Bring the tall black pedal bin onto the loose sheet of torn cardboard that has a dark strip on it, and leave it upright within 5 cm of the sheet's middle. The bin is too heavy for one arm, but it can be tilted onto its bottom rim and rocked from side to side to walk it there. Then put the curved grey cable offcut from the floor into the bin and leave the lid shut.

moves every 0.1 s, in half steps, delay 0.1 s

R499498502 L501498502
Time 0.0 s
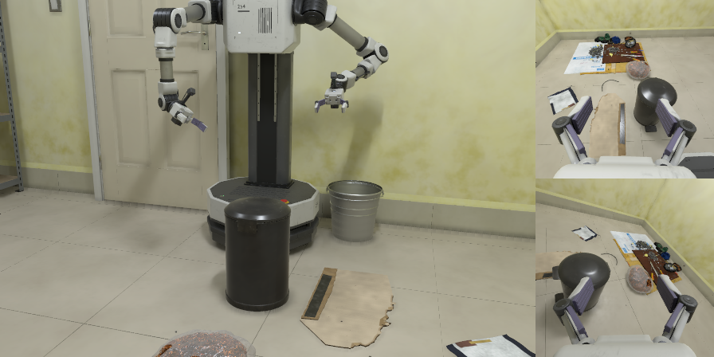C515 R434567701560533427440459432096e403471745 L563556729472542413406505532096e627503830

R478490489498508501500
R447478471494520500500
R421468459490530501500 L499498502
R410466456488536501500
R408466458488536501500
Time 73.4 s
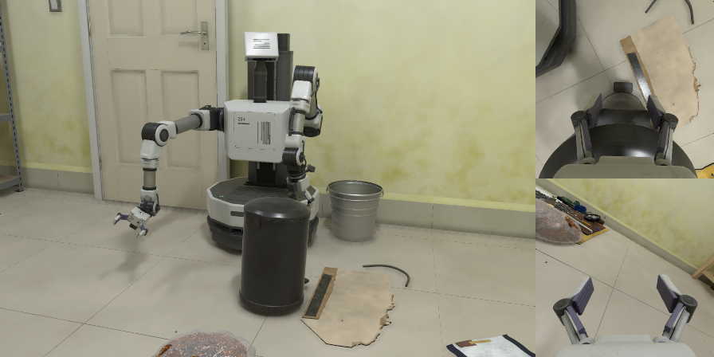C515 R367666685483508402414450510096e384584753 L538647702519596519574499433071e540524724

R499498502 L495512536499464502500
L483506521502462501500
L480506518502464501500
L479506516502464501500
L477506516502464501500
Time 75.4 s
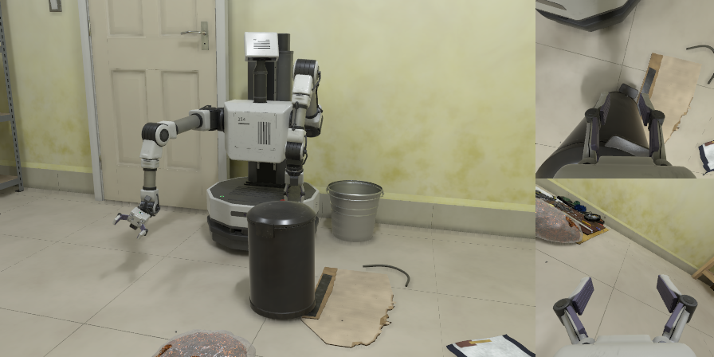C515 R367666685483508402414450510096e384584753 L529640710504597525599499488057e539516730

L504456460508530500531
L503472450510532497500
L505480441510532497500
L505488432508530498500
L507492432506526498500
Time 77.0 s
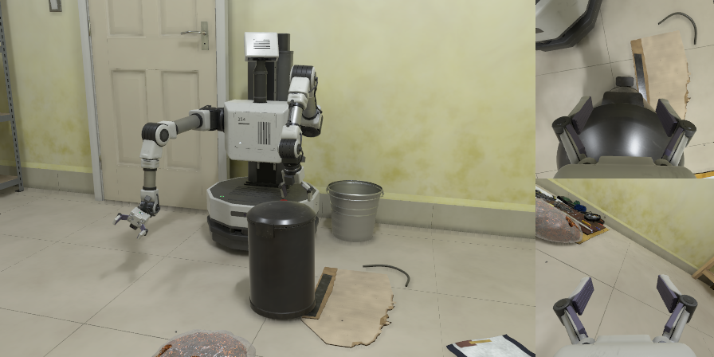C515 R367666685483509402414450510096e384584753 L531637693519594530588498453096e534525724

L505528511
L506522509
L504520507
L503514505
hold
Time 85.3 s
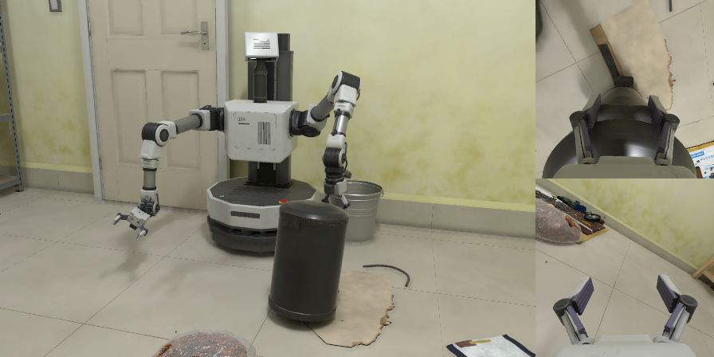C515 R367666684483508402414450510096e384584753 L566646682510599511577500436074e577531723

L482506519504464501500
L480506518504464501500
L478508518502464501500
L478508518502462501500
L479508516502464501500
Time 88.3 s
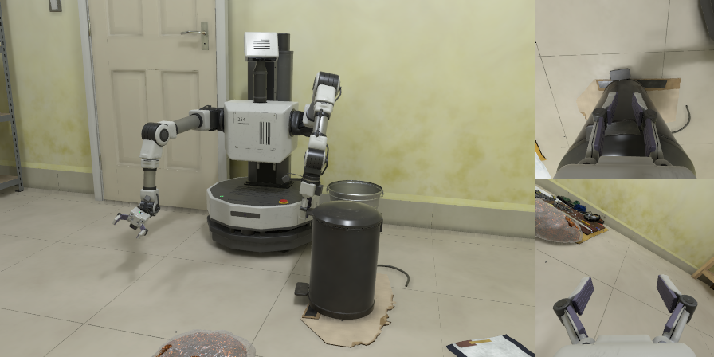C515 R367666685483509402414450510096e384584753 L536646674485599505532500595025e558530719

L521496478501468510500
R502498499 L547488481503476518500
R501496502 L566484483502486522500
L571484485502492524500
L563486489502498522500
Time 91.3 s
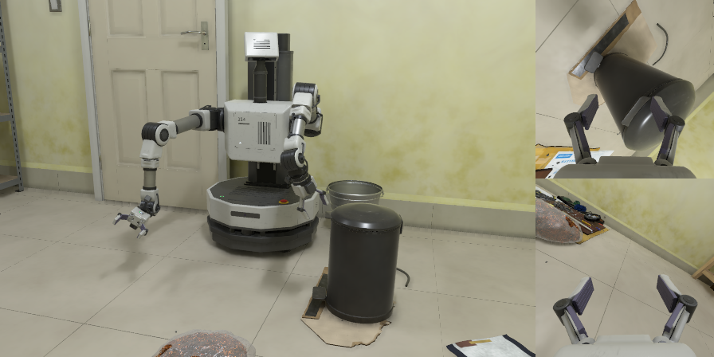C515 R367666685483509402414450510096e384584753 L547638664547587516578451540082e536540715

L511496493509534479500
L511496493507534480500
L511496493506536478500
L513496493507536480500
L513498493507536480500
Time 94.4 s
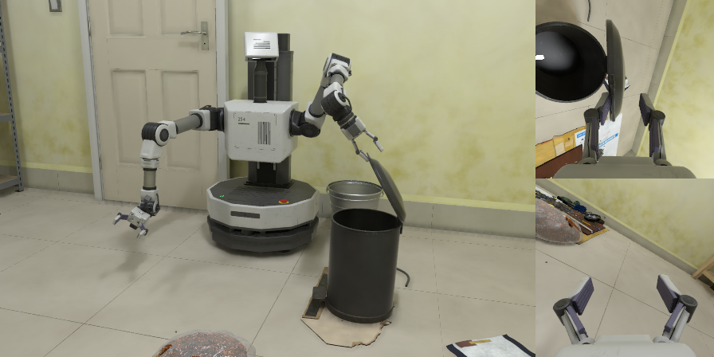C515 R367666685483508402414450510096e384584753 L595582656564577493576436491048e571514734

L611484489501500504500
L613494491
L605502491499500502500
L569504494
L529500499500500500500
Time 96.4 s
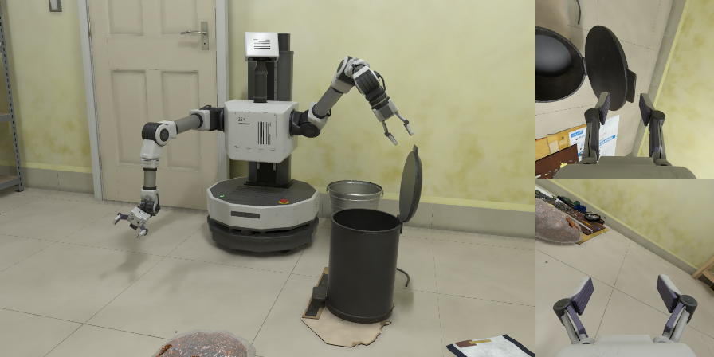C515 R367666685483509402414450510096e384584753 L614569655557582496581443488048e583517736

L420578540528504519500
L422580548529504517500
L426578557531502515500
L433576565535502514500
L440576572536502511500
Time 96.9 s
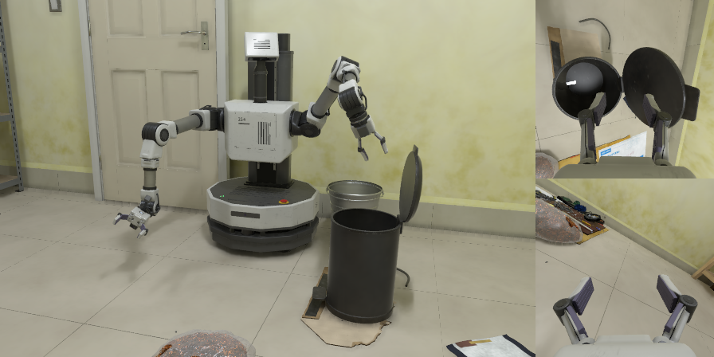C515 R367666685483509402414450510096e384584753 L595587665547587515587458474060e577517733

L448576578539504508500
L459576585540504502500
L468572591541504499500
L480570594540504496500
L488566596540506494500
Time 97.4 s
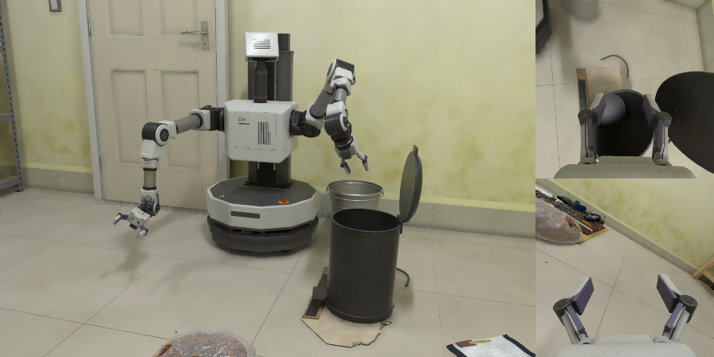C515 R367666685483509402414450510096e384584753 L584607687547577543586472458060e572520728

L501564597539508490500
L511562596538512488500
L521564594536514486500
L528566592534518487500
L537570585530522488500
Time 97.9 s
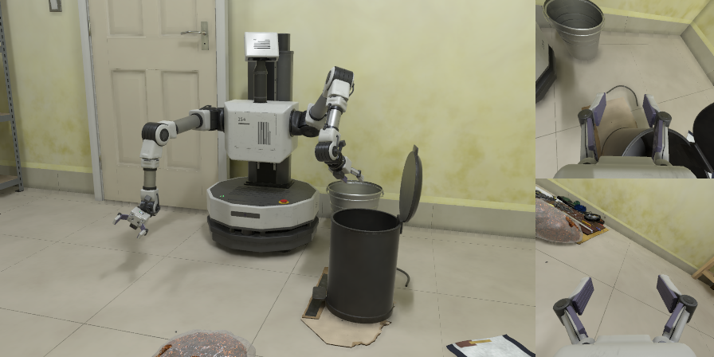C515 R367666685483509402414450510096e384584753 L587623710560556557578478441060e571528722

L543574577525524491500
L547582566520526497500
L547590560515526500500
L548596547508528506500
L548600539503528510500
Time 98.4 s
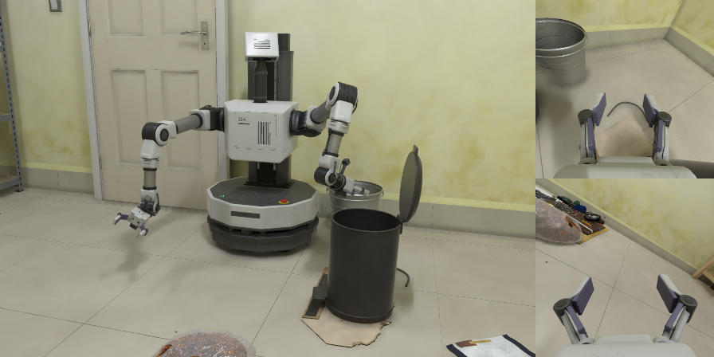C515 R367666685483509402414450510096e384584753 L598643725573545551562486423060e576544715

L547604529498528515500
L543608522495528520500
L537612515490528525500
L533614514489528528500
L527612516487526530500
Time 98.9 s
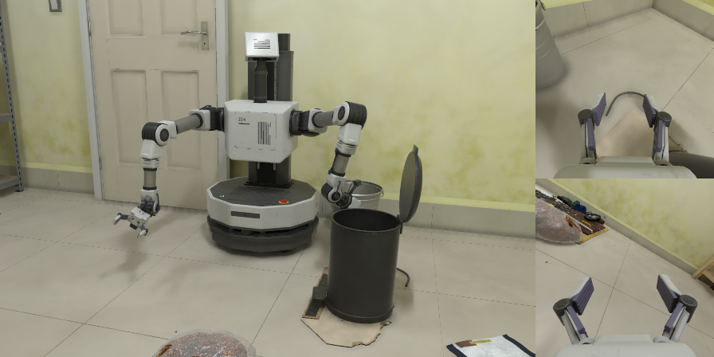C515 R367666685483509402414450510096e384584753 L608667730575557534546491412060e583558713

L523608517488524532500
L515602519489524536500
L511598524491522537500
L506594531491520537500
L503588536494520539500
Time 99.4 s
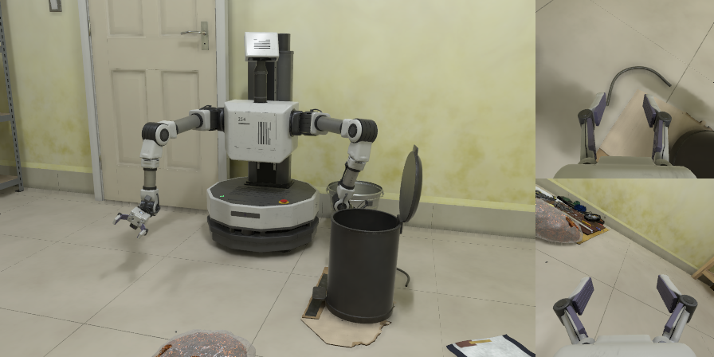C515 R367666685483509402414450510096e384584753 L613696735559579514529495404060e596576717

L500580546498520540500
L499568550500516537500
L497542536500510525500
L498516517
hold
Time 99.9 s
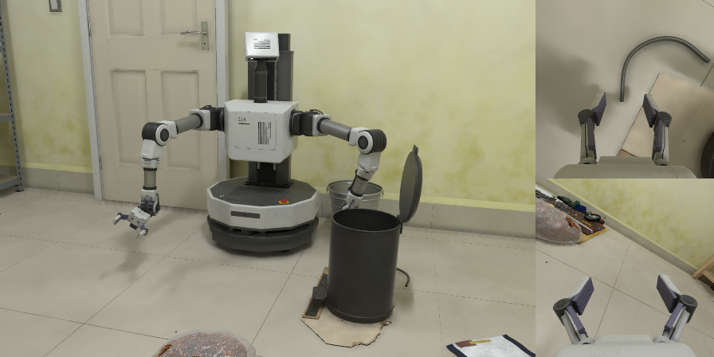C515 R367666685483509402414450510096e384584753 L612710744540591508518500402060e605585722

hold
hold
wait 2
L502498501
hold
hold
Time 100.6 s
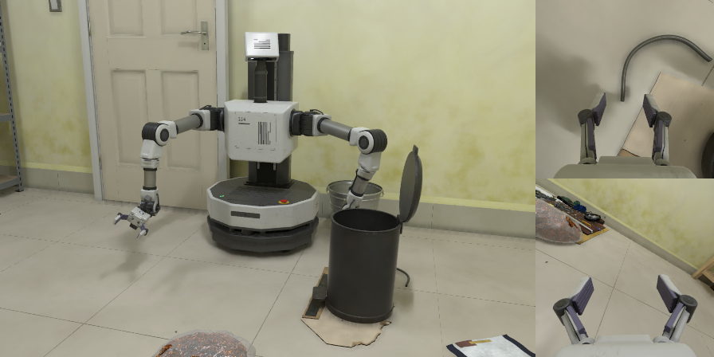C515 R367666685483509402414450510096e384584753 L613710744540591508518500402060e606585723

hold
L509520504500500500472
L519542509
L526558512500502500500
L524554512
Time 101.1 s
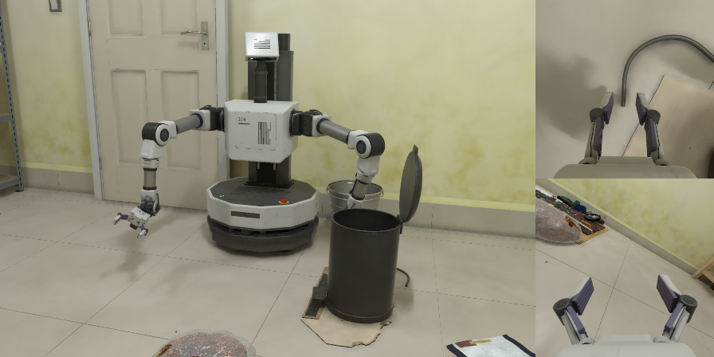C515 R367666685483509402414450510096e384584753 L615715745540591508518501402032e603589721

L519544507
L511534503
L507528502
L507524502
L504516501
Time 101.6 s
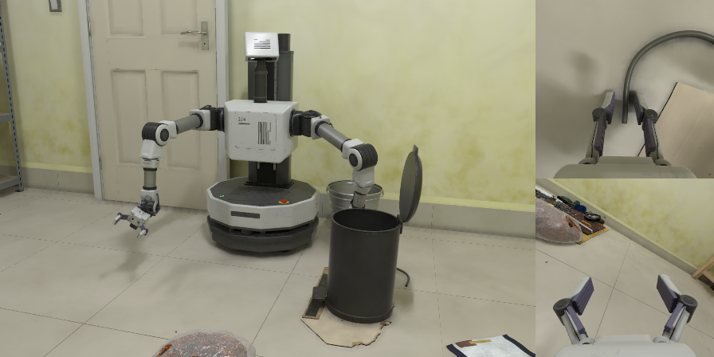C515 R367666685483509402414450510096e384584753 L619726746540591508518501402032e596602720

hold
hold
L500502500500500500490
L500502500500500500490
L500502500500500500490
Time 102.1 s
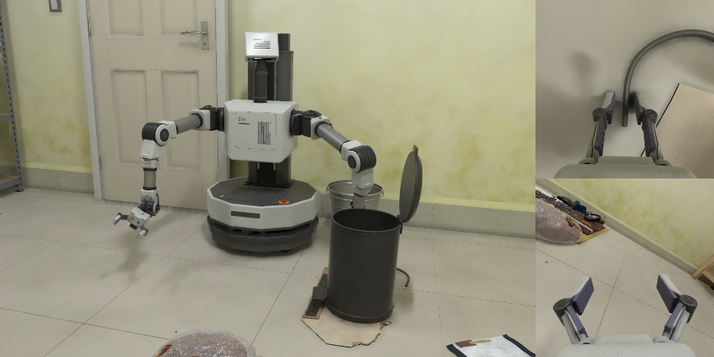C515 R367666685483508402414450510096e384584753 L619727746540591507518500402026e595602720

L500502500500500500477
hold
hold
L502498499
L502480499
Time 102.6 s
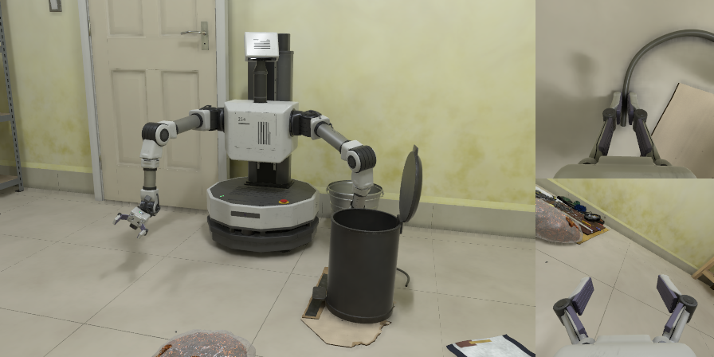C515 R367666685483509402414450510096e384584753 L619727746540591507518500402009e596602720

L502460499
L500444500
L501444502
L501462502
hold
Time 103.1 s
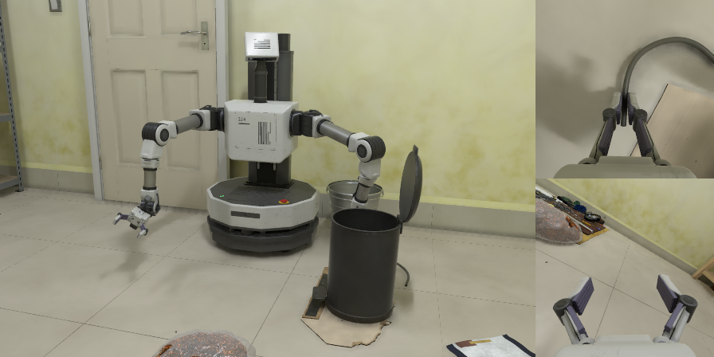C515 R367666685483508402414450510096e384584753 L619716746540591507518500402009e606591724

L500496500
hold
hold
L483470474505502495500
L465442447509502487500
L452422436512500482500
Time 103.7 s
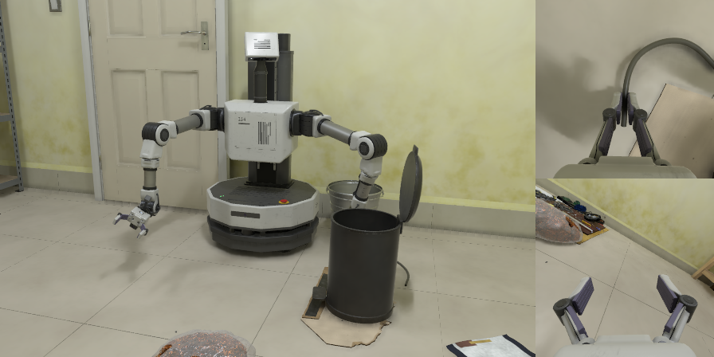C515 R367666685483509402414450510096e384584753 L618715745541591508517501402009e606589723

L452418442514498482500
L451410449514494484500
L451406457515488486500
L453402463512484484500
L455400471510480485500
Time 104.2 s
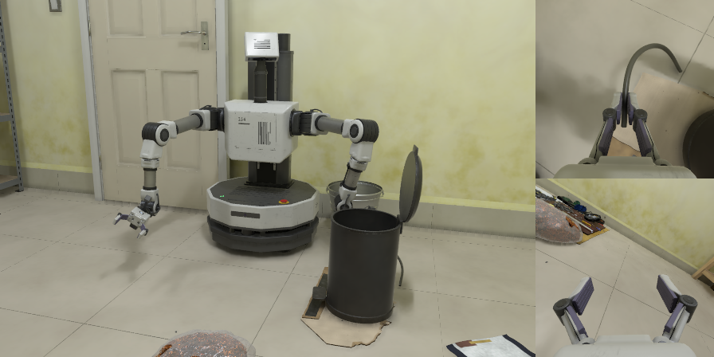C515 R367666684483508402414450510096e384584753 L607694731552583519521508403009e594572716

L458398476510478485500
L459396480509474485500
L462394483506472484500
L463390487506470482500
L466390490506470482500
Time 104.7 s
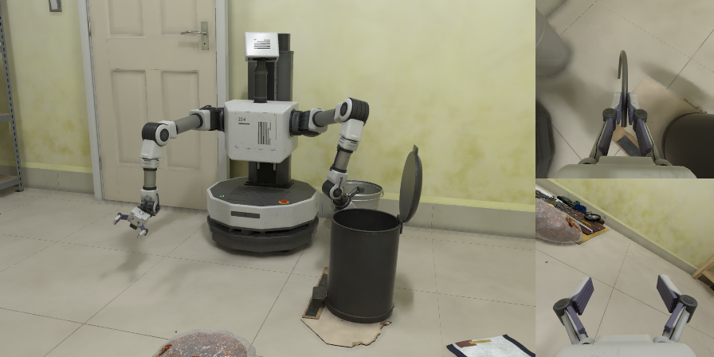C515 R367666685483508402414450510096e384584753 L596669725556575534541511409009e584553715

L467390494506470484500
L472388495506470484500
L474386496507470481500
L477386498509472481500
L479388499510474483500
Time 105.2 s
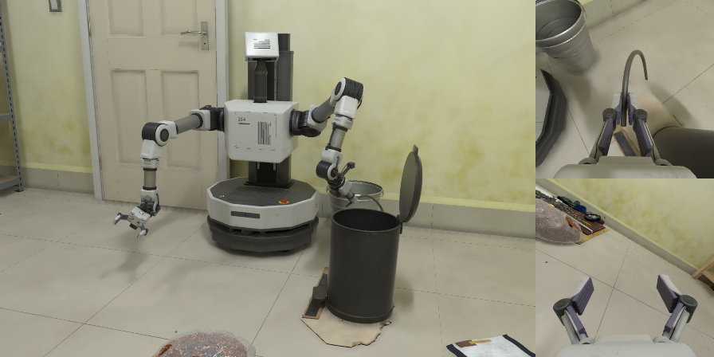C515 R367666685483508402414450510096e384584753 L588640723556565552564506424009e578532722

L481386499510478485500
L483386498511482487500
L486384495511488489500
L489386490511496493500
L493388481512504499500
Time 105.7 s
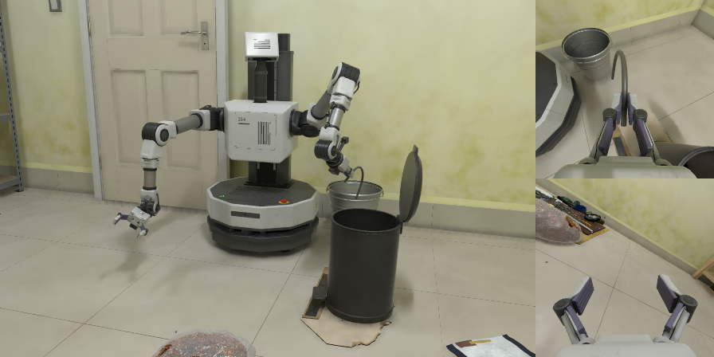C515 R367666685483508402414450510096e384584753 L584613722553555564575504434009e577519731

L499394471511514503500
L506402459508524506500
L513414449504534509500
L517428446503538510500
L519440445504540507500
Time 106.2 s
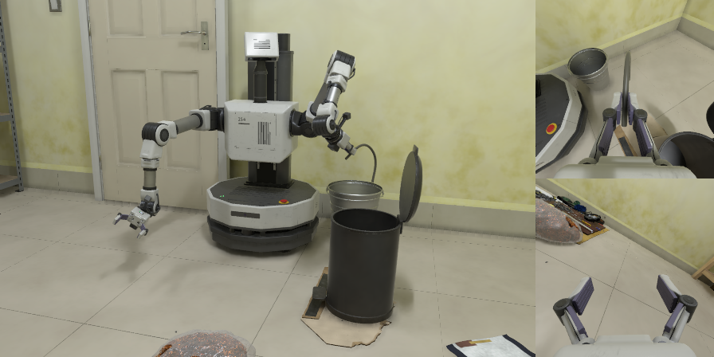C515 R367666685483508402414450510096e384584753 L584591714559554559565511425009e573511738

L517450446504542507500
L515454446504542507500
L513458449506540507500
L511458449507540504500
L509462450509540504500
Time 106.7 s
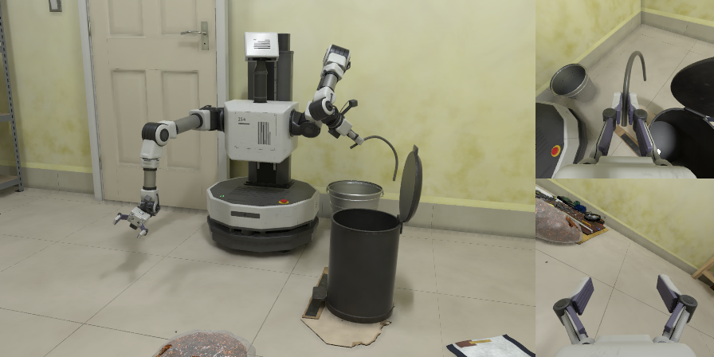C515 R367666685483508402414450510096e384584753 L588579701572557540536519408009e569506743

L508466450509542504500
L508470450511540501500
L508470450510540499500
L506468451512540497500
L503468456512538497500
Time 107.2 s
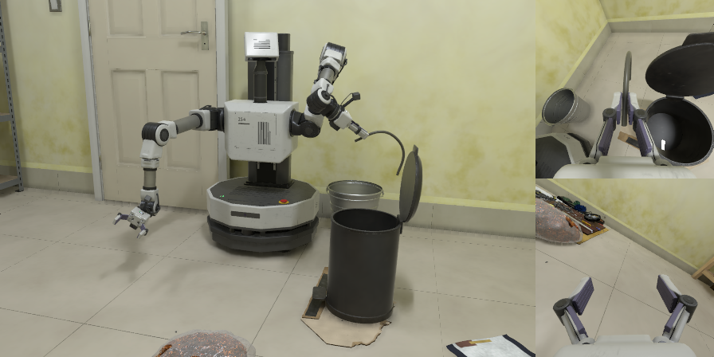C515 R367666685483509402414450510096e384584753 L590571688580557520504528404009e566503745

L501478471508526498500
hold
hold
hold
hold
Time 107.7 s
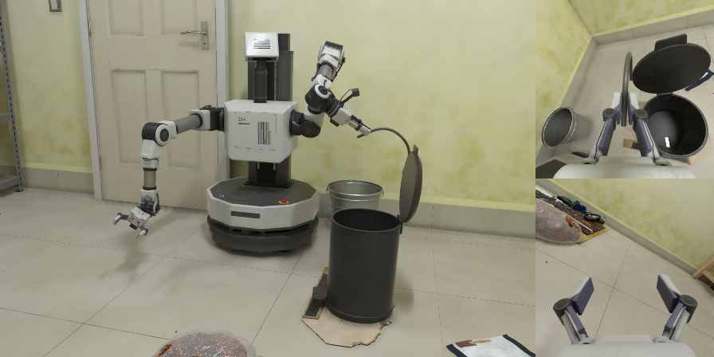C515 R367666685483509402414450510096e384584753 L590567682583555508487533407009e564502746

L485496521499498511500
L472494534500496523500
L470496527498500530500
L478504504494502533500
L487510483492506531500
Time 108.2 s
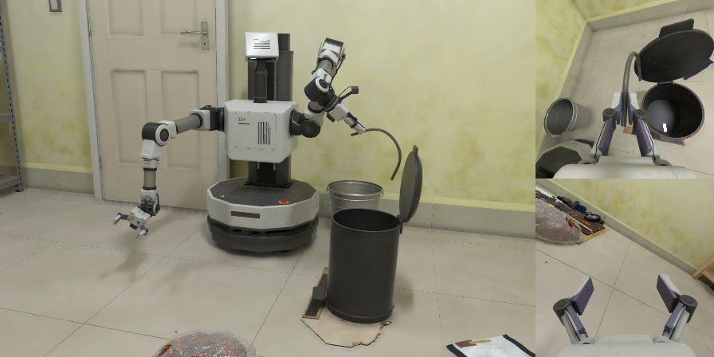C515 R367666685483508402414450510096e384584753 L586567686574566508483530406009e565499751

L492512469489510530500
L496514462487512528500
L499516459484514527500
L503520456484514527500
L505520455484514527500
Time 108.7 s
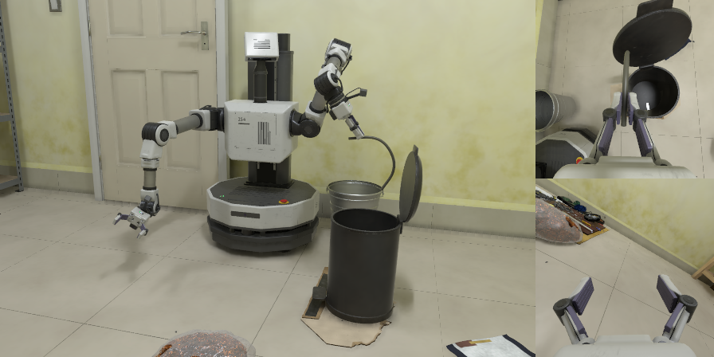C515 R367666685483508402414450510096e384584753 L584571678556583495469515406009e572500753

L502522454484514527500
L500524454484514527500
L496526455486514526500
L494526460488512526500
L493518475492508517500
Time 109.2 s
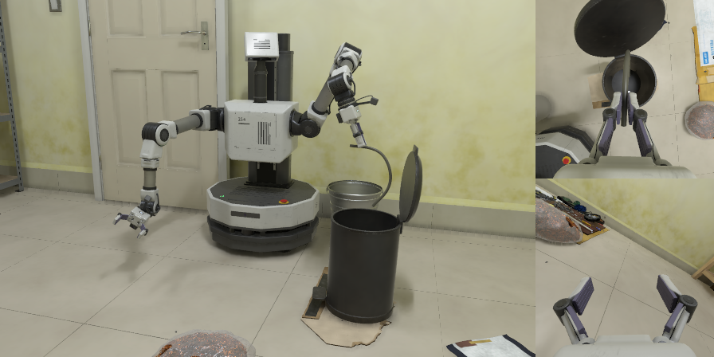C515 R367666685483509402414450510096e384584753 L584578665532592479457495410009e583505751

hold
hold
L501498502498500501500
hold
hold
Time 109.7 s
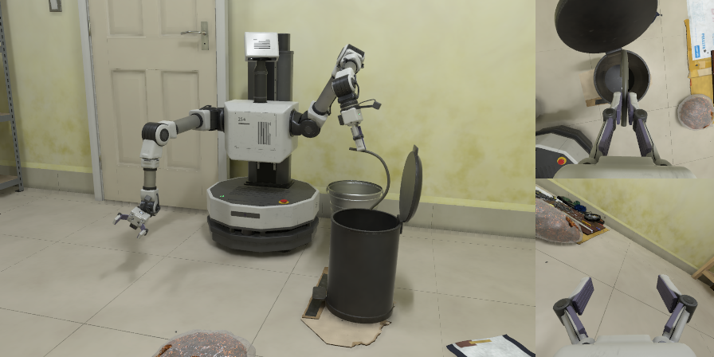C515 R367666685483509402414450510096e384584753 L584579664529593477455491411009e585506750

hold
L498534501
L499570498
L501602496
L501608496
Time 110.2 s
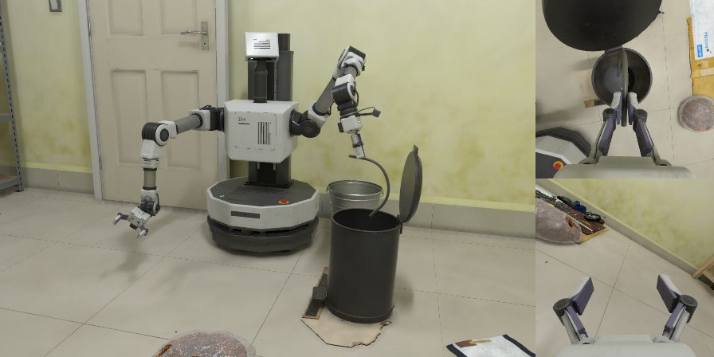C515 R367666685483509402414450510096e384584753 L584591663529593477456492411009e586509746

L501610498
L503614497
L503612495
L503612495
L503608495
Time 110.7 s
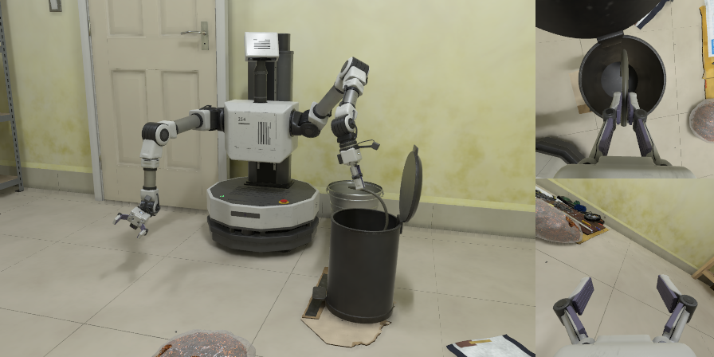C515 R367666685483509402414450510096e384584753 L584616662529593477456492411009e587518737

L503606497
L503600497
L503592497
L503584495
L503574495
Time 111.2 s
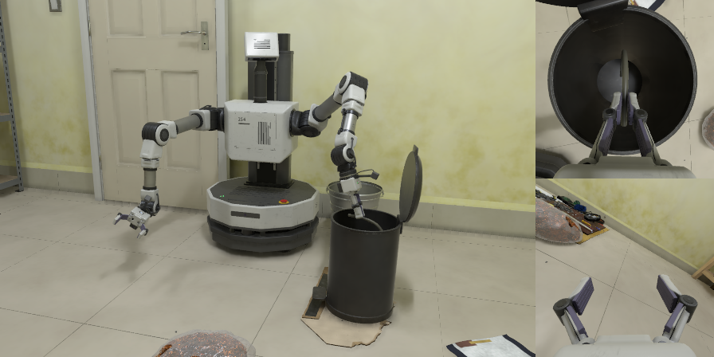C515 R367666685483509402414450510096e384584753 L585642661529593477456492411009e584531725

L503546497
hold
hold
hold
hold
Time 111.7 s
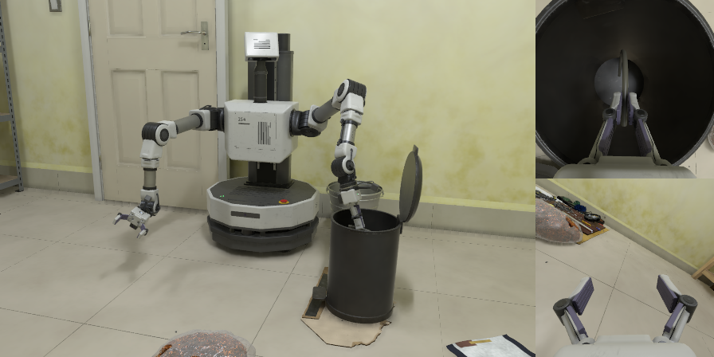C515 R367666685483509402414450510096e384584753 L586650660528593477455491411009e582538721

hold
hold
hold
L498498501500500500539
hold
L501498502
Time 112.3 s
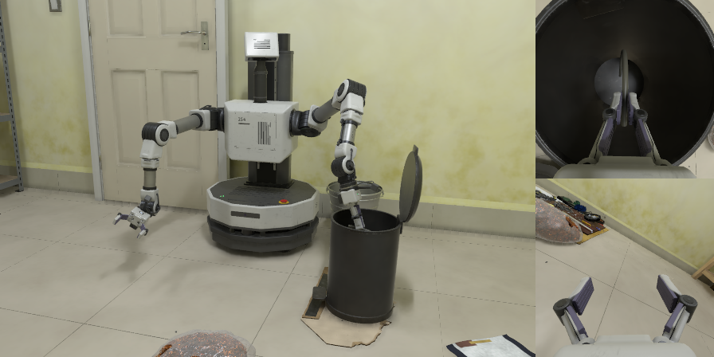C515 R367666685483509402414450510096e384584753 L585650660528593477455492411010e582538720

hold
L501498502
hold
hold
hold
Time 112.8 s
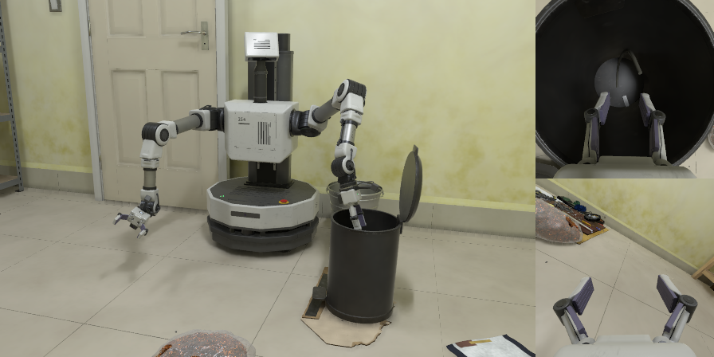C515 R367666685483509402414450510096e384584753 L585650660528593477455492411048e582538720

hold
hold
hold
hold
hold
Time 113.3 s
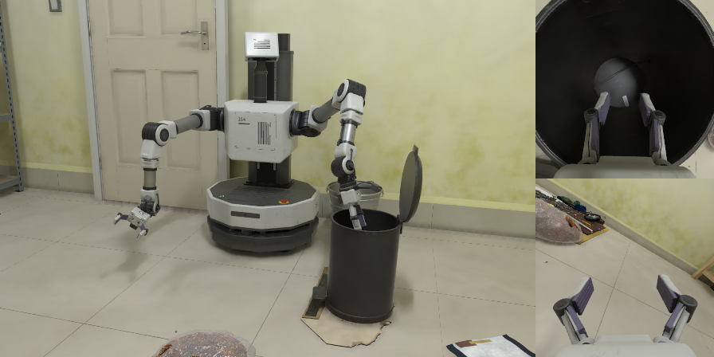C515 R367666685483509402414450510096e384584753 L585650660528593477455492411048e582538720

hold
hold
hold
hold
hold
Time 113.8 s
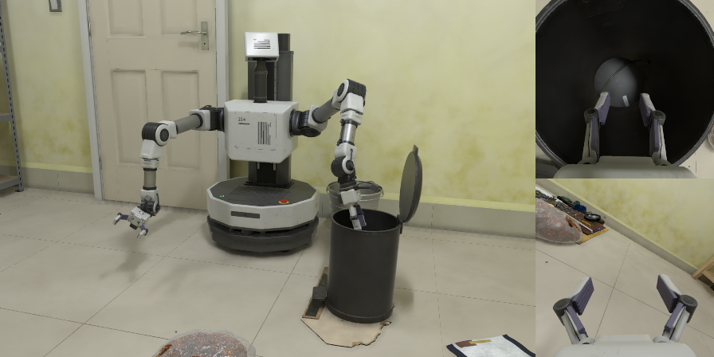C515 R367666685483509402414450510096e384584753 L585650660528593477455492411048e582538720

hold
hold
L497454505
L496408507
L492378510
L494384508500498500500
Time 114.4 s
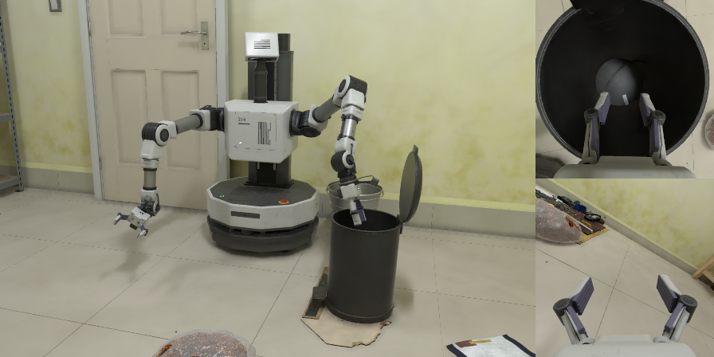C515 R367666684483508402414450510096e384584753 L585642661528593477455491411048e584533724

L499400498496490501500
L507418486492480502500
L512434474488470501500
L514440467486464502500
L514442467484462502500
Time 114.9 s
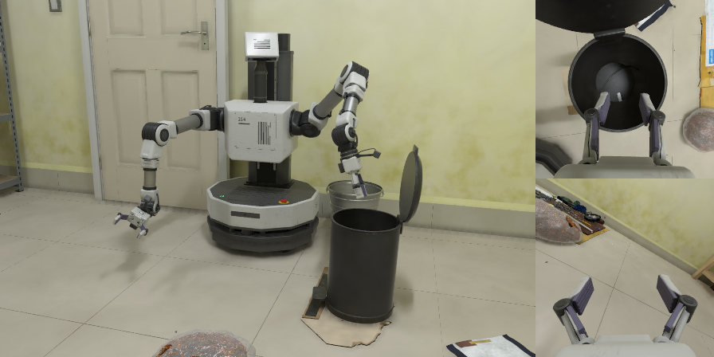C515 R367666685483508402414450510096e384584753 L585619659530592475466486407048e586522733

L515442469483462505500
L513442472483464505500
L512444474483464505500
L510442477481464505500
L513440478481464505500
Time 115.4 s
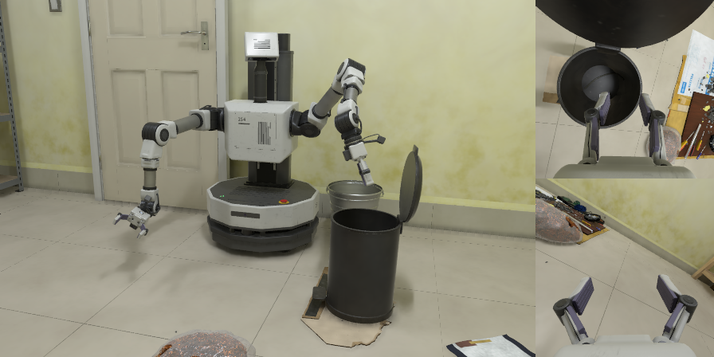C515 R367666685483509402414450510096e384584753 L589606651535590473498472404048e583519734

L513440478481464505500
L511442480483466505500
L512442482481466507500
L512442484481464507500
L513442486481464507500
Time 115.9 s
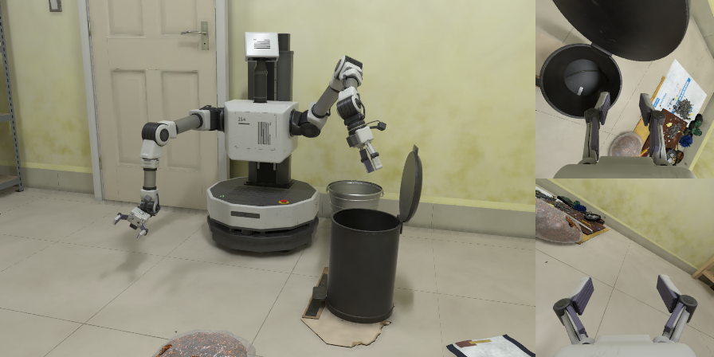C515 R367666685483509402414450510096e384584753 L592592646539587470528458413048e581516735

L513442488483464507500
L516442492483464507500
L519446495483464507500
L524450498483464507500
L529452501485464506500
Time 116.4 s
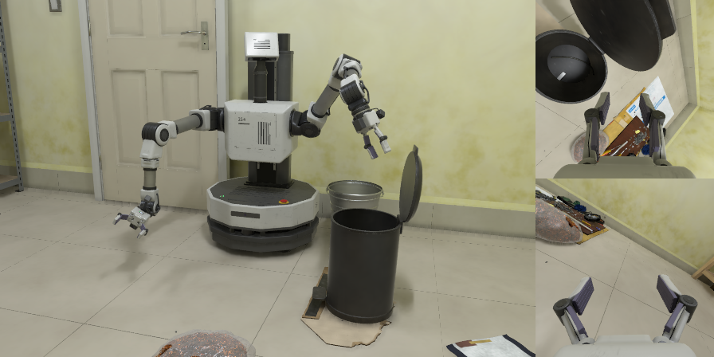C515 R367666685483509402414450510096e384584753 L596578643542586470555450433048e579515736

L536456505485462504500
L544460509486462502500
L554468515489462499500
L561476519493460498500
L571486527495460495500
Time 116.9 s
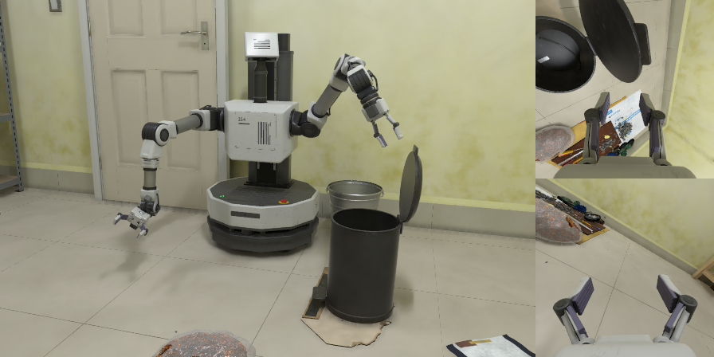C515 R367666685483508402414450510096e384584753 L605568644548584474574446460048e581515737

L579494531496460493500
L584500538499460490500
L579510539502462491500
L545526529502476493500
L510544516
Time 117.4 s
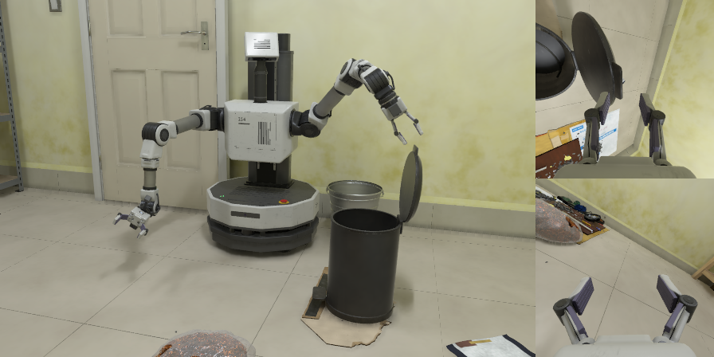C515 R367666685483509402414450510096e384584753 L624567651558581490580441488048e587520735

L489552505501498498500
L488552503
L492534502
hold
hold
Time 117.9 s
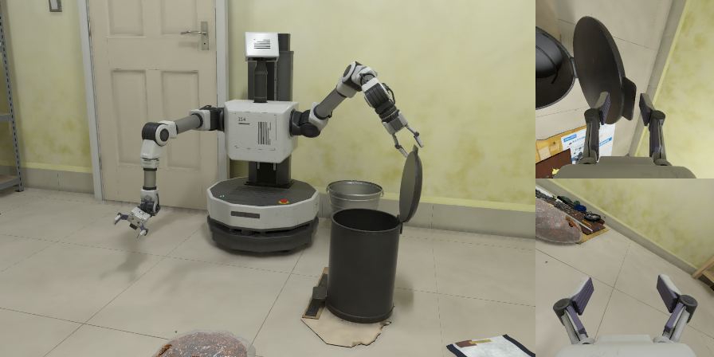C515 R367666685483509402414450510096e384584753 L625579653560580494580440492048e589522734

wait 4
L499496502
hold
hold
hold
L464504505499500496500
L428510509499500490500
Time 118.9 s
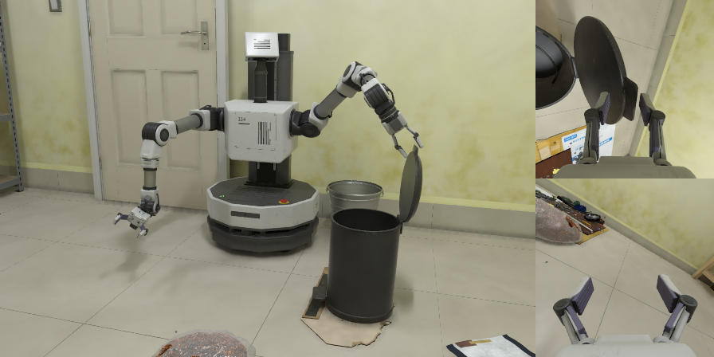C515 R367666685483509402414450510096e384584753 L624579653559580494580440492048e589522734

L404510511499500488500
L404514513499500490500
L406516513499500490500
L408520512499500490506
L409526510499500490500
